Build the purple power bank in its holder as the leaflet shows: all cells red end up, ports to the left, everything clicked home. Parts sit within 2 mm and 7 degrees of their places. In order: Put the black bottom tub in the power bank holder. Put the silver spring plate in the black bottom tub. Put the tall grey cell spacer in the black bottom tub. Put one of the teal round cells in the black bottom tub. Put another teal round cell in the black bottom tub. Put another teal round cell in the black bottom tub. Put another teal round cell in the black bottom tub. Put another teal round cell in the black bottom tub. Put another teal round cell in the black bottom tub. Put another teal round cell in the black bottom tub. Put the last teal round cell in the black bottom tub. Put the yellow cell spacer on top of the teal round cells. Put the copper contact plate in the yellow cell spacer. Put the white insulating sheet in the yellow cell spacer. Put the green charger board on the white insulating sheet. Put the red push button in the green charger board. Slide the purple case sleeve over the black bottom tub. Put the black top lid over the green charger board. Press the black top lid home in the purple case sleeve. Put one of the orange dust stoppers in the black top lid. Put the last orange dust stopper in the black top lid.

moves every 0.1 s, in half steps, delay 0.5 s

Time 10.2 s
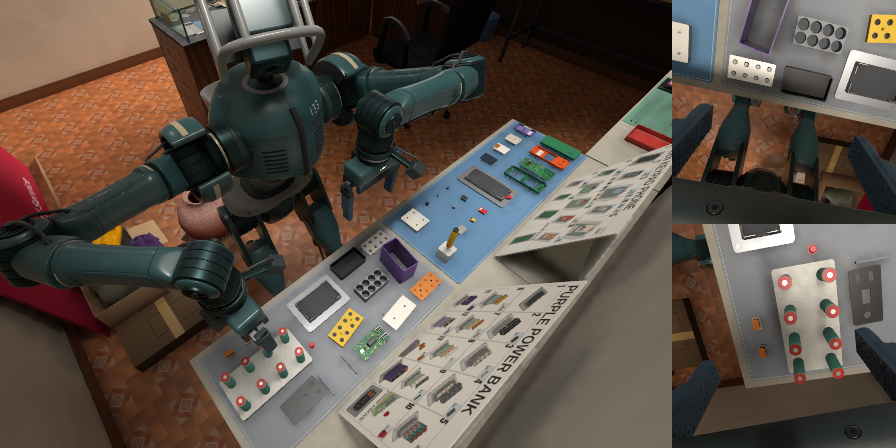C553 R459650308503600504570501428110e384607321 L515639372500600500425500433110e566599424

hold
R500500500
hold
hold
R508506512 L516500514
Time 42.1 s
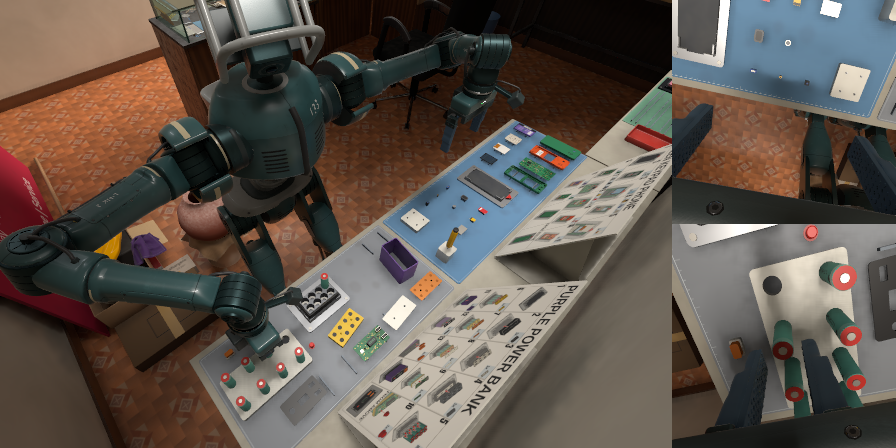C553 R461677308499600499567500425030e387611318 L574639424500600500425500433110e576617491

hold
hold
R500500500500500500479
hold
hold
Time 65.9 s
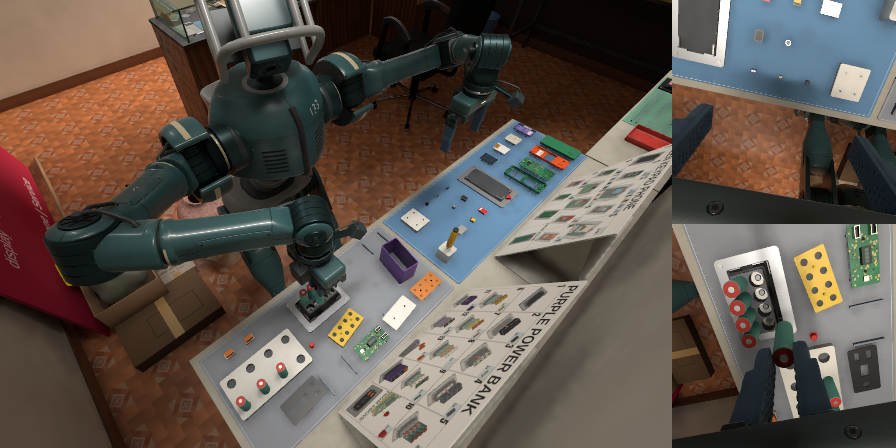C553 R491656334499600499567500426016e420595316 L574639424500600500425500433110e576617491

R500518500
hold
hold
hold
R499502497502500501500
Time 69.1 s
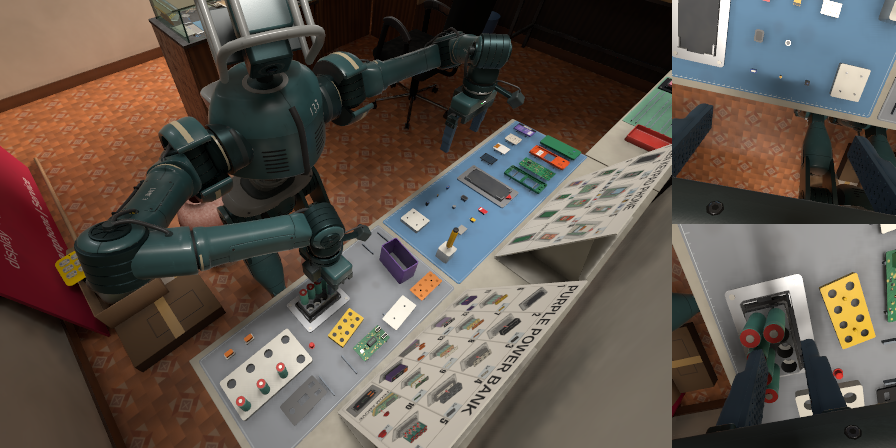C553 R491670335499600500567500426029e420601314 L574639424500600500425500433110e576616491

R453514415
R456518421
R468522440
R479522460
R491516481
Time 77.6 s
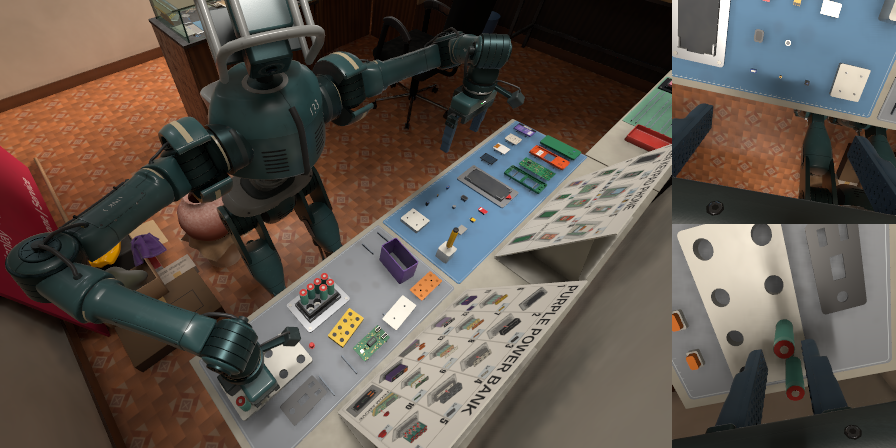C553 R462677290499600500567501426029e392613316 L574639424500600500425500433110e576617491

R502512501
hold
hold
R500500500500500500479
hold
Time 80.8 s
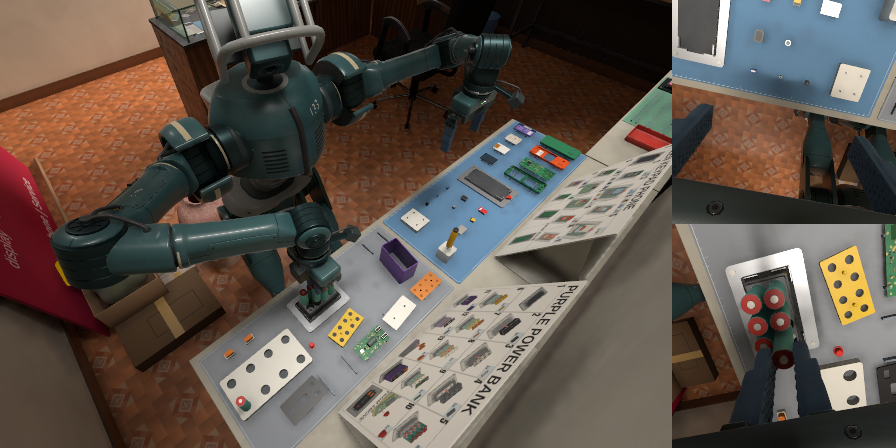C553 R487669336499600499566500425016e417600315 L574639424500600500425500433110e576617491

R501504498
R499506497
R499508497
R500508500
R500512500
R500514500
R500514500
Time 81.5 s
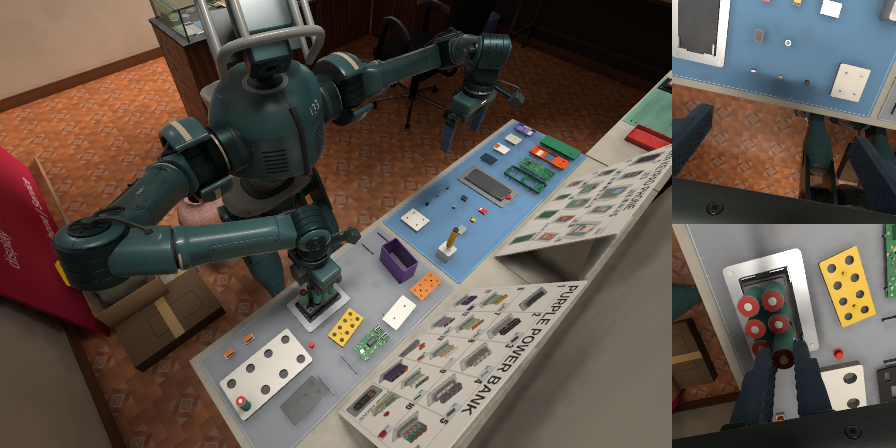C553 R487670335499600499566500425016e417600314 L574639424500600500425500433110e576617491

R500514500e500496500
Re502496501
R500502500
hold
hold
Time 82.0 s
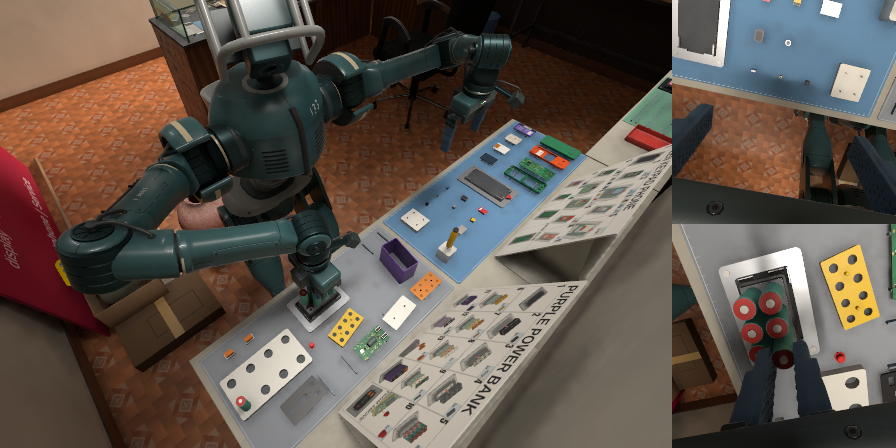C553 R487673335499600499566500425016e417601314 L574639424500600500425500433110e576617491

hold
R500500500500500500515
R500500500500500500508
hold
hold
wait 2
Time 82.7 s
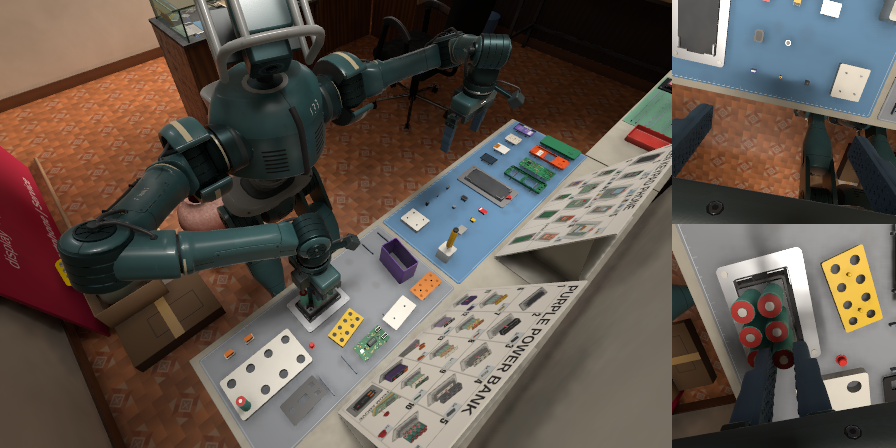C553 R487674335499600499566500425017e417601314 L574639424500600500425500433110e576616491

hold
R500496500
R498492499
R490484487
R481478469500500500504
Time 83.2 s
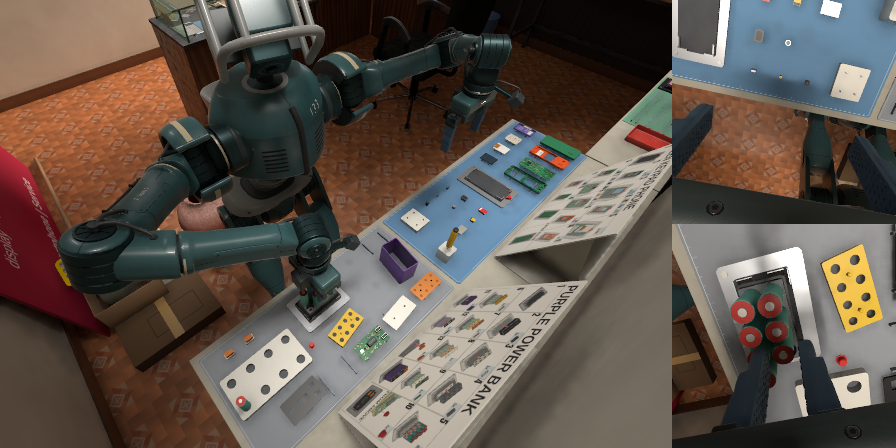C553 R487674335499600499566500425024e417601314 L574639424500600500425500433110e576616491

R467482446
R453490429
R447498417
R446504415e438520507
R444510414e443520510
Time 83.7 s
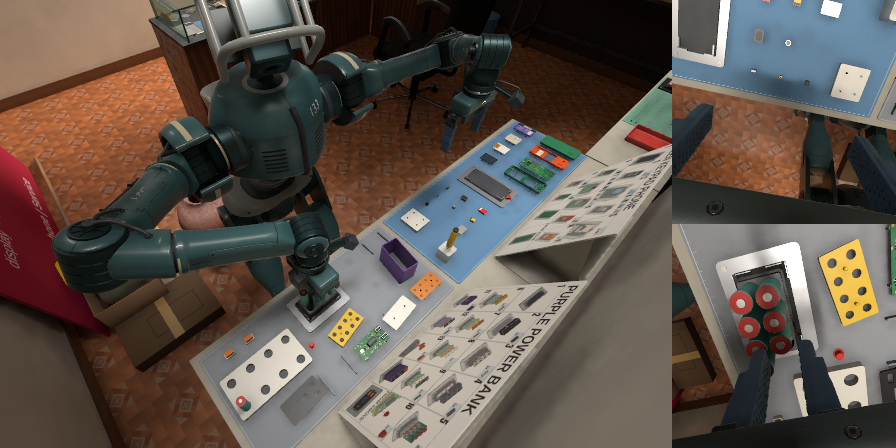C553 R485671332499600499566500425027e414601314 L574639424500600500425500433110e576616491

R444510414e452522509
R444512414500500500505e457524509
R446514415e464524508
R449516418e475518506
R453516424497500501497e482512505
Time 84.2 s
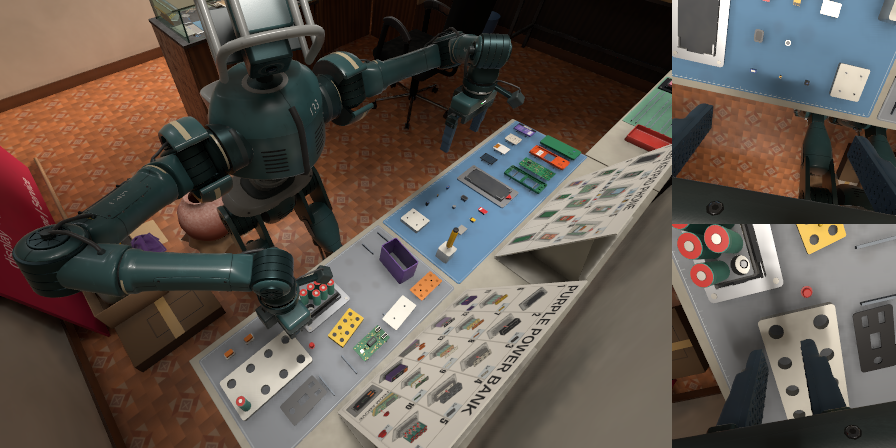C553 R471670310499600500566501425028e397607316 L574639424500600500425500433110e576616491

R462516439
R473514457
R487510479
R496506494
hold
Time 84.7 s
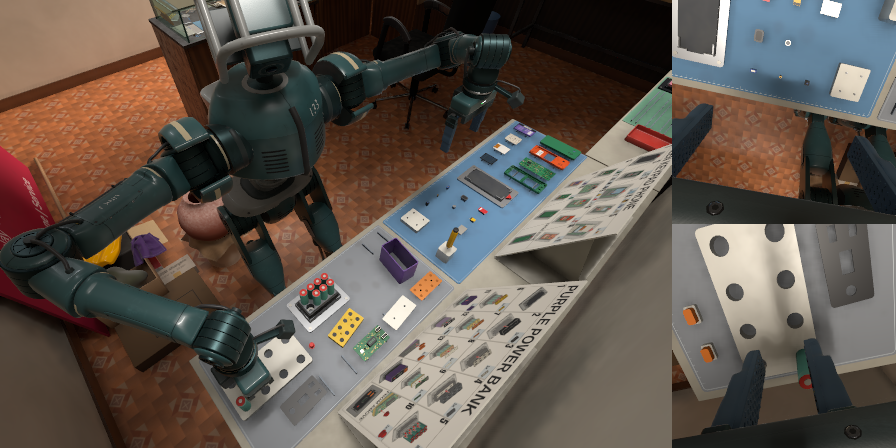C553 R457674288499600500566501425033e388612318 L574639424500600500425500433110e576617491

hold
hold
R502510501
R502518501
R500516500
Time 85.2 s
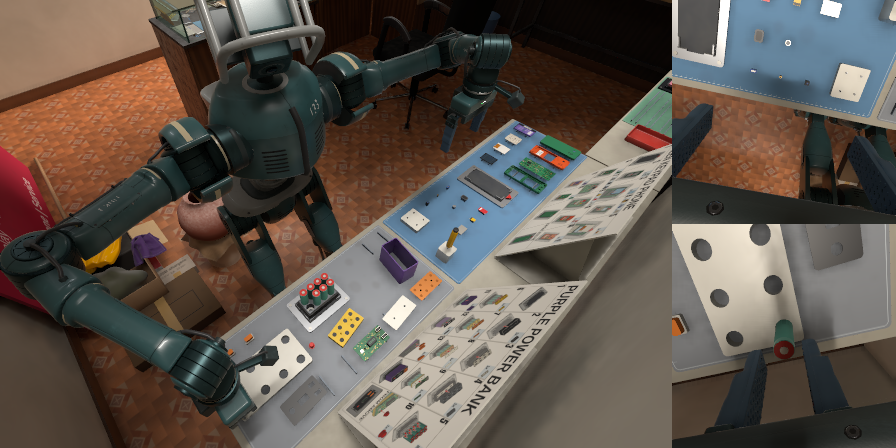C553 R453677282499600500566501425030e387614318 L574639424500600500425500433110e576617491

R500510500
hold
R500502500
R500500500500500500478
hold
hold
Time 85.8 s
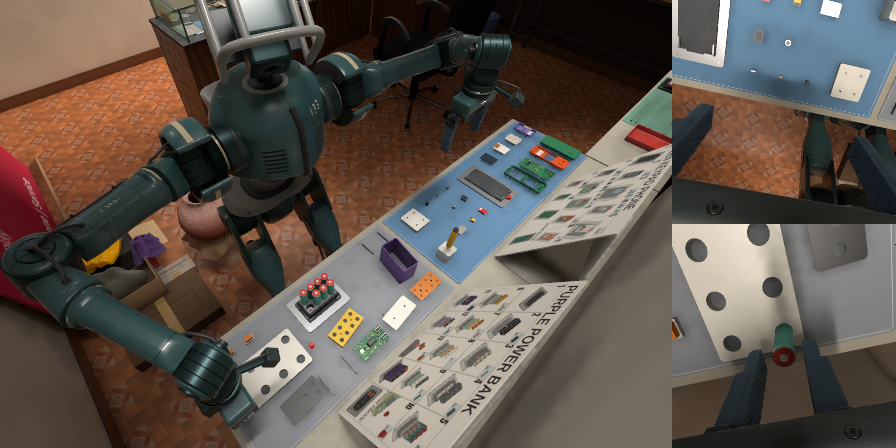C553 R453680282499600500566501425030e387614317 L574639424500600500425500433110e576617491

hold
hold
hold
R500484500
R501468503
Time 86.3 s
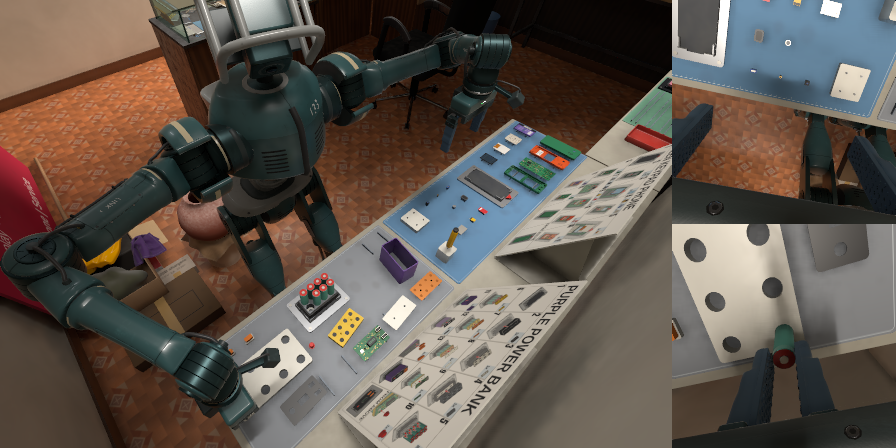C553 R453680282498600500566501425016e388614317 L574639424500600500425500433110e576617491

R510456517
R522454538
R539460564
R551472582e519474497
R555482593
R556488595
R558494596
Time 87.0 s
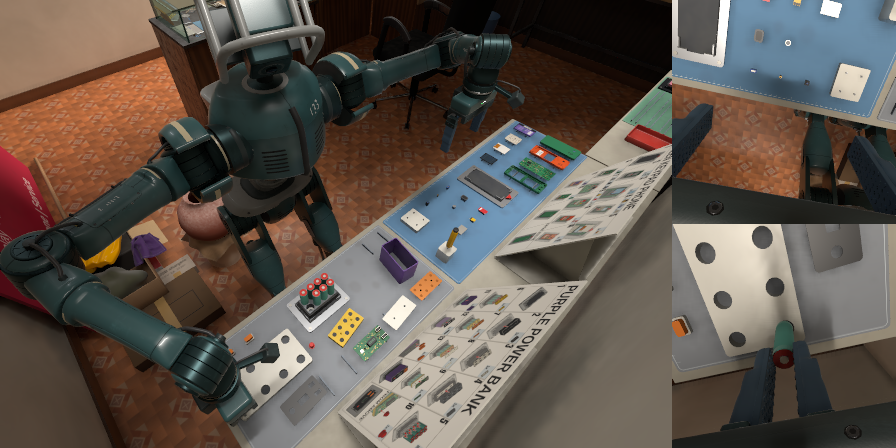C553 R455673285499600499566500425016e387612318 L574639424500600500425500433110e576617491

R558500596e554472491
R557502593e558470493
R551504586e562474495
R541506569
R529508548
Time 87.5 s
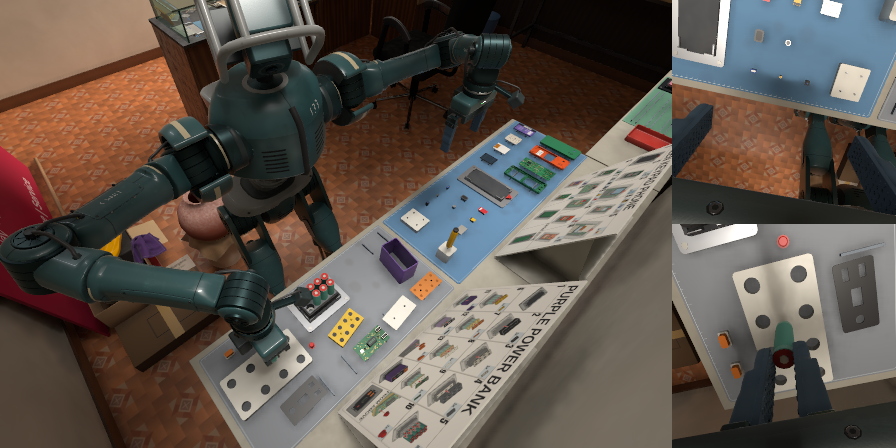C553 R469667308498600499566500425016e396606316 L574639424500600500425500433110e576616491

R515508524
R504506506
R500502500
hold
R500500500
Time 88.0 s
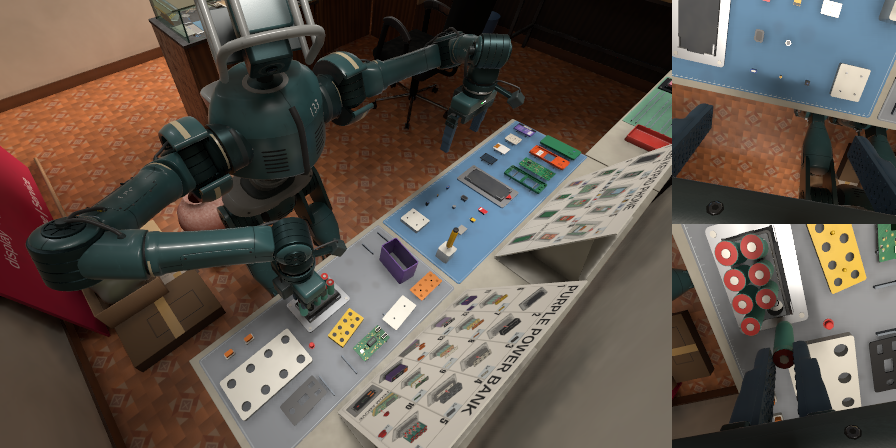C553 R482668330499600499566500425016e411600315 L574639424500600500425500433110e576616491

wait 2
R501504498
R501506498502500501500
R500506500
R500508500
R500512500
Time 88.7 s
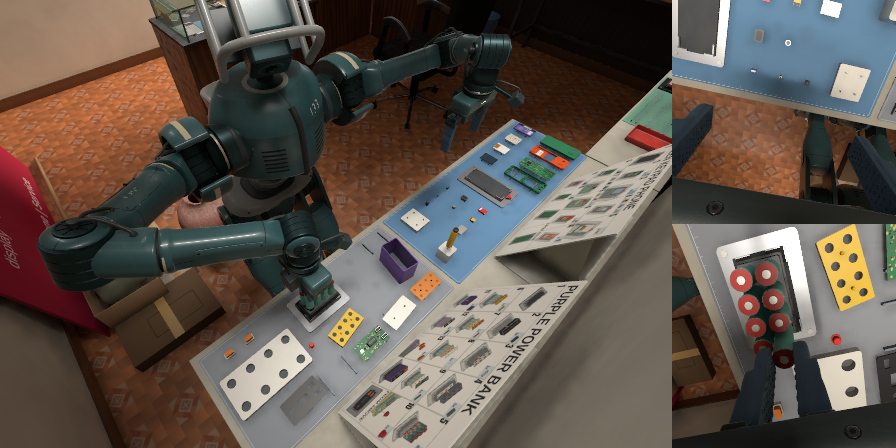C553 R483669332499600499566500425016e411600315 L574639424500600500425500433110e576616491

R500514500
R500514500
R500514500
hold
R500502500
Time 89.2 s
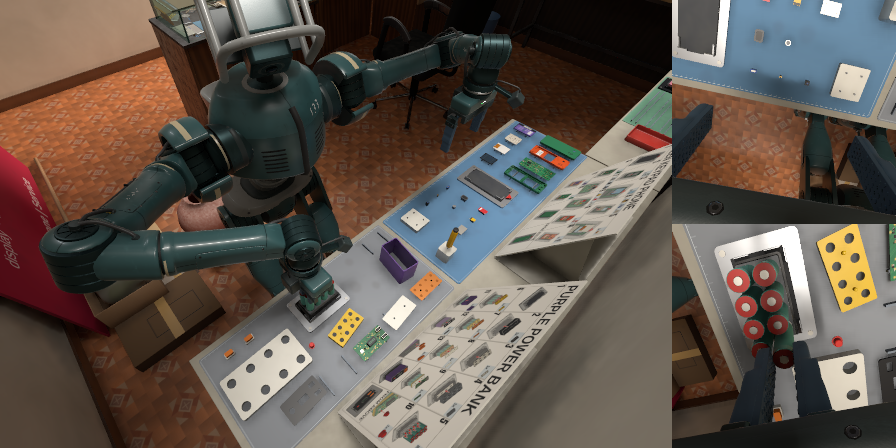C553 R483671332499600500566501425016e412601314 L574639424500600500425500433110e576616491

hold
hold
R500500500500500500514
R500500500500500500508
hold
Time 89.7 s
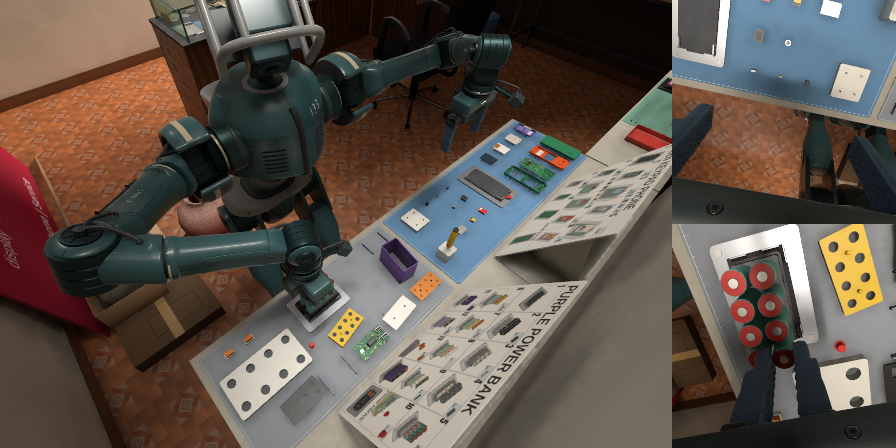C553 R483674332499600500566501425016e412603314 L574639424500600500425500433110e576616491

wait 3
R500488500
R503478499500498500505
R516474494500494500500
R530480487500490500517
R542490484500488500500
R548502480500486500516e544496500
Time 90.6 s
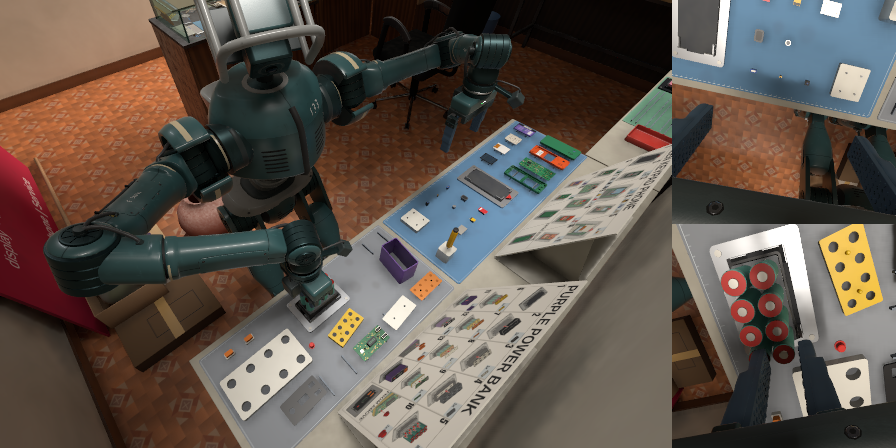C553 R483674332498600500566501425024e412602314 L574639424500600500425500433110e576616491

R555518476498486499500e550500501
R558536473499486497500
R552560477501486498500
R539574482500488500500
R521568492498494499500
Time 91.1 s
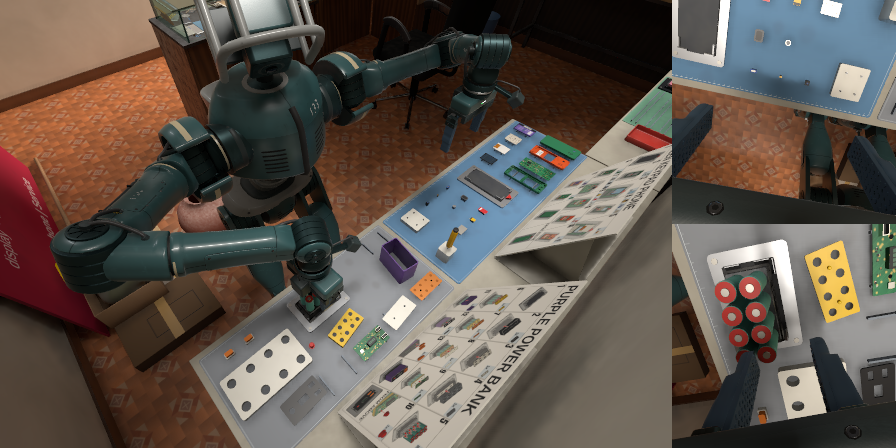C553 R491669329499600500572501431048e419601314 L574639424500600500425500433110e576616491

R508552497
R501530498
R500514500
hold
R500502500
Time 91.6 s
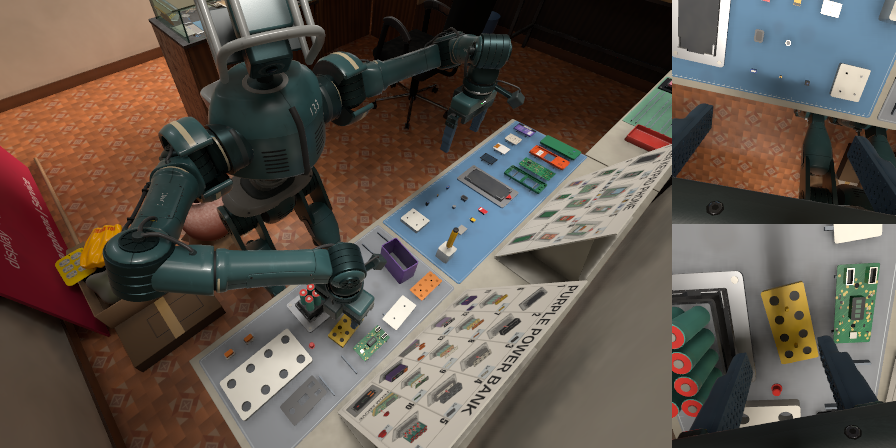C553 R503683324499600500580501440054e432608313 L574639424500600500425500433110e576617491

hold
hold
R500512500
R500522500
R500526500
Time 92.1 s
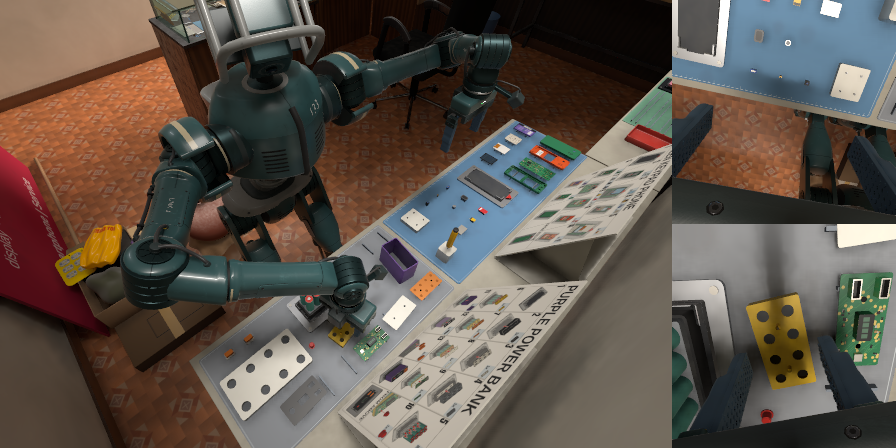C553 R504689324499600499580500440054e433610313 L574639424500600500425500433110e576617491

R500522500
R500514500
hold
hold
R499500502500498500477
hold
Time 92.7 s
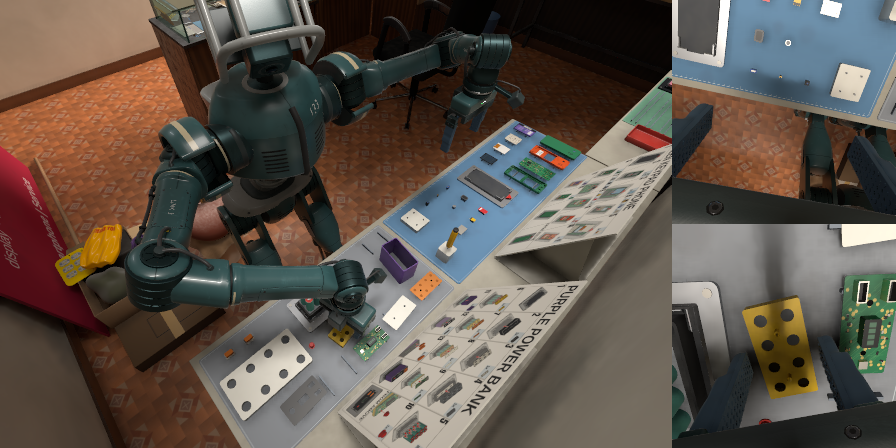C553 R504693323499600499580500440054e434613312 L574639424500600500425500433110e576617491

hold
hold
hold
hold
R500476500
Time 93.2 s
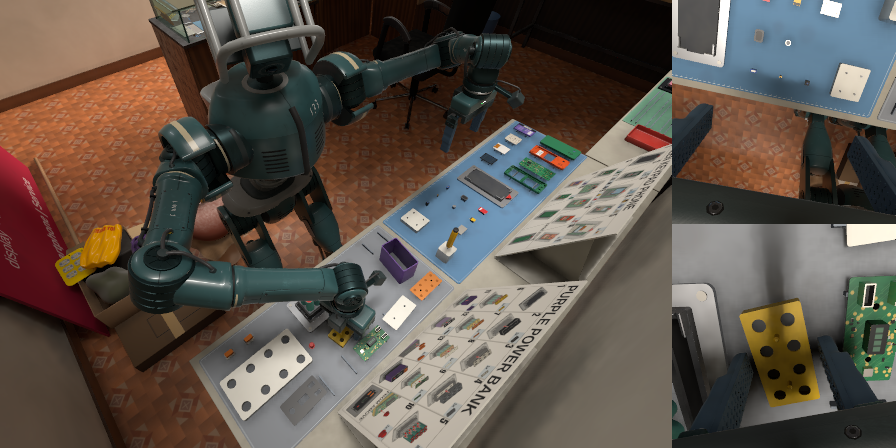C553 R504694324499600499581500441043e434613312 L574639424500600500425500433110e576617491

R500450500e491470505
R497430503500504500500
R489420510502506501500
R473418525502510501500
R458426540500514500500
R447448551499518502500
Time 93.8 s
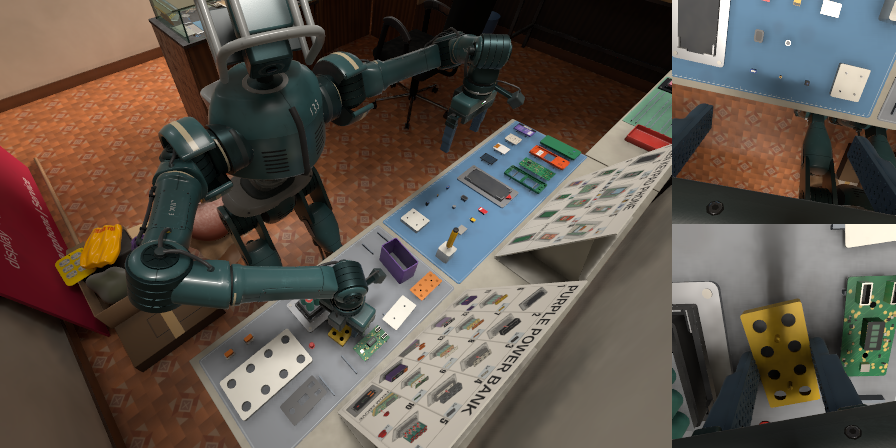C553 R504687324500600499580500440042e433610313 L574639424500600500425500433110e576617491

R442472555501518503500e457474507
R452492549502516501500
R465504535502512501500
R482512516
R496516505500502500500
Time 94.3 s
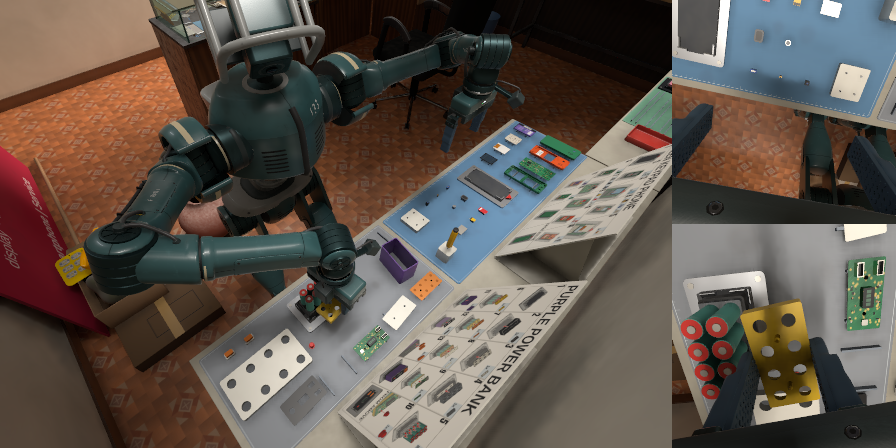C553 R495670332500600499573500432042e423600314 L574639424500600500425500433110e576617491

R500514500
R500508500
R500504500
hold
hold
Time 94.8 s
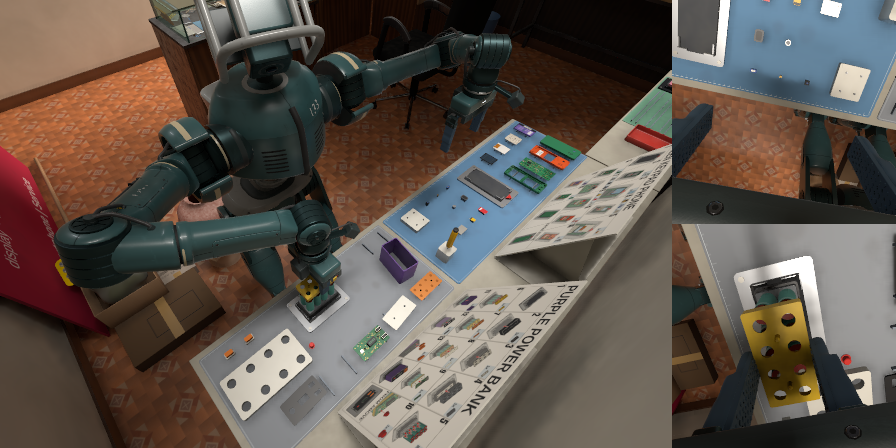C553 R487671339499600500567500426042e418599315 L574639424500600500425500433110e576617491

hold
R500506500
R500514500
R500516500499500502500
R500514500
R500514500
